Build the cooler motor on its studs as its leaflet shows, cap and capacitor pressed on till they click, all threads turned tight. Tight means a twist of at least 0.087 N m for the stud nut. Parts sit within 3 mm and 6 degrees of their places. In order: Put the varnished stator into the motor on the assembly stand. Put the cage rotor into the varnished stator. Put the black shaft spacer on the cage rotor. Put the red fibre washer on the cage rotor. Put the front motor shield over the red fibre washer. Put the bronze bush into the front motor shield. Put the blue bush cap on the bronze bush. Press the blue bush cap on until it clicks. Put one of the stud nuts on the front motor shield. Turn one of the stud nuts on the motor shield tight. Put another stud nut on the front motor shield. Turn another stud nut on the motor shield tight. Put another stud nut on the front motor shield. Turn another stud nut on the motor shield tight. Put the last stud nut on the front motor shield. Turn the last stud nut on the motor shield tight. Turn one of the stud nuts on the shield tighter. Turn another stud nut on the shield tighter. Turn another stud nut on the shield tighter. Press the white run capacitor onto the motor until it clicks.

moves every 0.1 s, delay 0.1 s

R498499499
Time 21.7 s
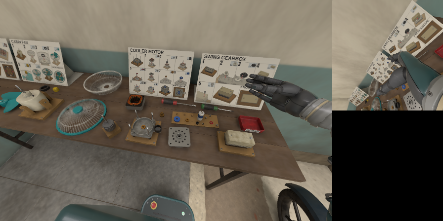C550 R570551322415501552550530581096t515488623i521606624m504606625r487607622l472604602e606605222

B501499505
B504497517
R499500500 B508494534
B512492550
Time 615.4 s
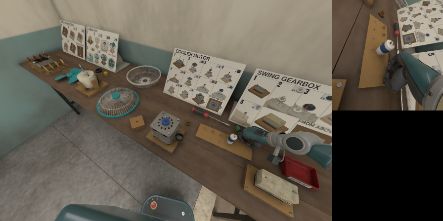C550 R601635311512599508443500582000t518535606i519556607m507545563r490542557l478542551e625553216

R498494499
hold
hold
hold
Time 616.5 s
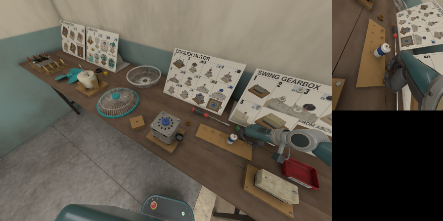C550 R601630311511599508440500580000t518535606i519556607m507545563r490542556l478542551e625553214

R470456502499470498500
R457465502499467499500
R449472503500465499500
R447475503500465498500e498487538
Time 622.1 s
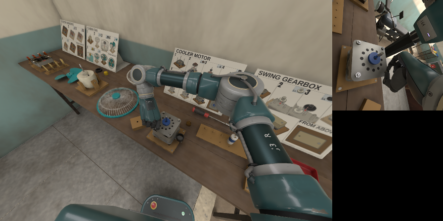C550 R487607320487599495539500408000t518535606i519556608m507545562r490542556l478542551e549550305

R499500500
hold
hold
hold
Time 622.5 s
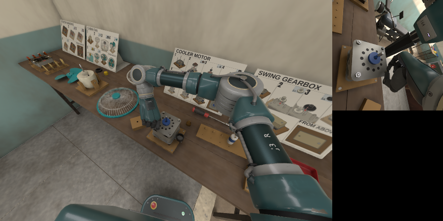C550 R487607320487599494539500408000t518535606i519556608m507545562r490542556l478542551e549550306

hold
hold
R499501499
R499502499
R500503499
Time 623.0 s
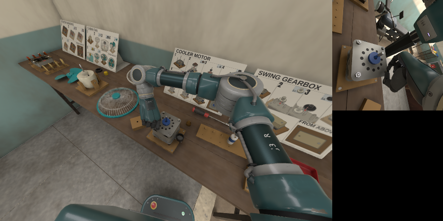C550 R487608320487599495539500408000t518535606i519556608m507545562r490542556l478542551e549550306

R500502499
R499502500t500503499i501494496
hold
hold
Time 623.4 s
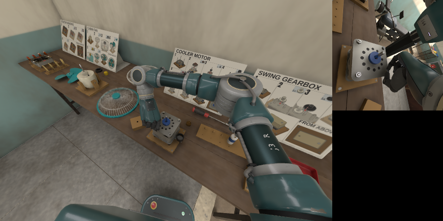C550 R487608320487599494539500408001t517535606i519556608m507545562r490542556l478542551e549551306

R500501500
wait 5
R499502500500505499500t501506497i502492495m500500501
R499502500499512497500t501510496i502489494
R500502501499522496500i502489494
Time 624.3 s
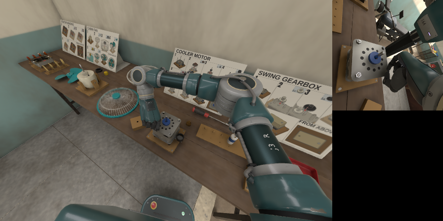C550 R487609320487599495537500407000t517535606i519556607m507545563r490542556l478542551e549551306

R500502501498530495500t501510496r500501500e514501499
R500502501498539494500m500500499
R500502501499545492500
R501502501499547492500e534497494
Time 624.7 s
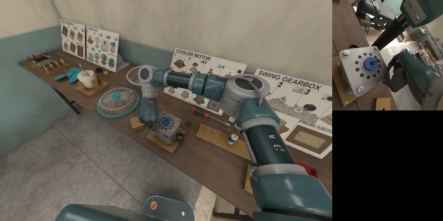C550 R487609320492600497496497400000t517536606i519556607m507545563r490543556l478542551e555551305

R501502501500548493500
R501502500501548494500e536486489
R502502500503548494500
R502502500503548494500
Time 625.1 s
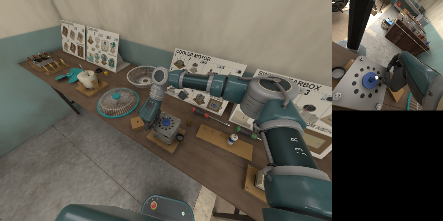C550 R487609321501600500433500426000t517536606i519556607m507545562r490543556l478542551e568548302

R502502499504548494500e522468487
R502503499505545495500
R502503498506542495500e499449488
R502503498504530497500
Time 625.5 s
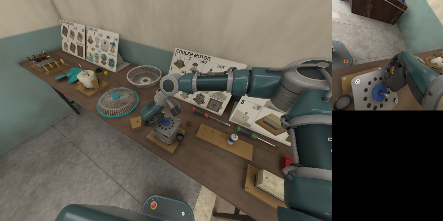C550 R488609321510599502402510485000t518535606i519556607m507545562r490543556l478542551e577534296

R502502497501514499500
hold
hold
hold
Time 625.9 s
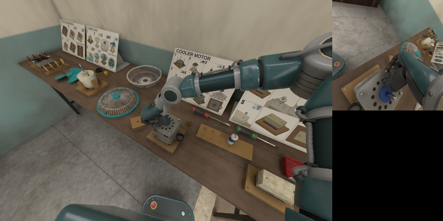C550 R488608321512599503401512512000t518535607i519557607m507545562r490543556l478542551e575523294

hold
hold
R501501498501508499500t500511494i502487492e492484497
R501500498502516499500i503487492
R501501498503520499500
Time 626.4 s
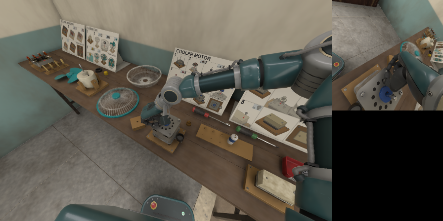C550 R488608321512599503402512516000t518536606i520557608m507545562r490543556l478542551e574521293

R501501497503522500500e471462490
R502501497502522500500e479475493
R502502497502522500500e497498500
R501502496503527500500e512522509
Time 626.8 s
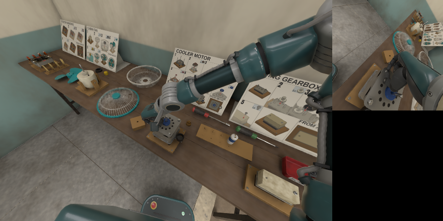C550 R488608321513599503411510545000t517536606i518557608m507545562r490543556l478542551e565506290

R502502496504537500500e511531514
R502502496505545501500e493523514
R501502496507550500500
R501502496507552500500
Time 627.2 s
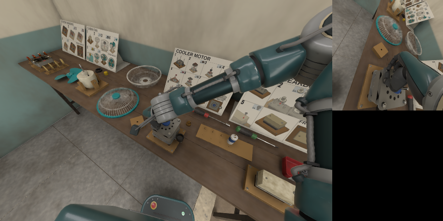C550 R488608321513599502445505583000t517536606i518557608m507545562r490543556l478542551e566515293

R500502497507553501500
R500502497507553501500e465535519
R500501497507553501500e476562522
R500501497505549501500e481571518
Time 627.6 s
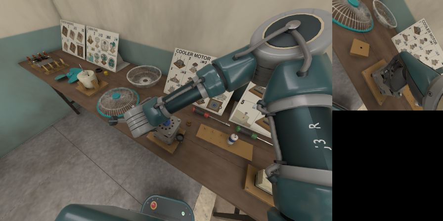C550 R489608321512599503517495598000t517536606i518557608m507545562r490543556l478542551e551522301

R500501497503530500500e489548510
R500501497501511499500
hold
hold
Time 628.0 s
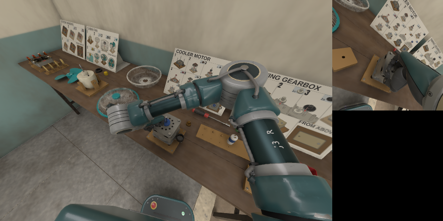C550 R489609320512599502559491580000t517536606i519556607m507545562r490543556l478542551e546542305

hold
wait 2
R499499498
R499498498e501506500
Re505512501
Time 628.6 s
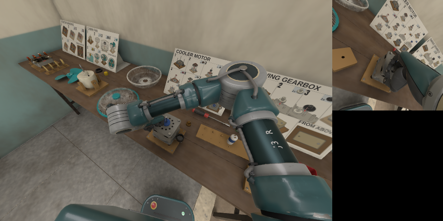C550 R489609320513599502560491580000t517536606i519556608m507545562r490543556l478542551e546542305

R499497498
hold
hold
hold
R499499499500496500500t501505498i502493496e505506500
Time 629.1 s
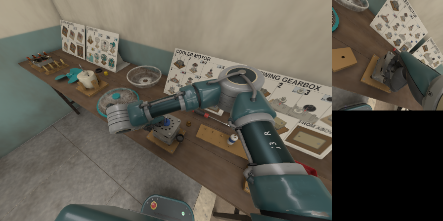C550 R489609320513599502560491580000t517536606i519556608m507545562r490543556l478542551e547545305

R499500499499489500500t500499500i500499500e510506499
R499500499497472500500i500501500e525502498
R499500500494455499500t500498500i499502500
R500500500493446499500t500498500i500502499
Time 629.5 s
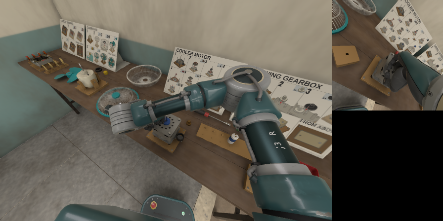C550 R489608320513599502543492590001t517535606i519557608m507545562r490543556l478542551e552546305

R500501499493444499500t500497501i500502499
R500500500493444500500t500496501i500503499e551493482
R499499500493445500500t500498500
R499499500494449500500t500500499i499502500m500499503r500499502l500499501
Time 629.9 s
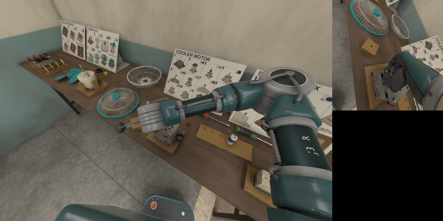C550 R488609321514599502465503594006t517532607i518560607m507545562r490543556l478542551e572543300

R498499500495454500500m500499506r500500504l500498504e523495488
R498500500495457500500r500499504l500499503
R498499501495460501500m500500506l501499506
R498499501494462501500m500500506r500497504
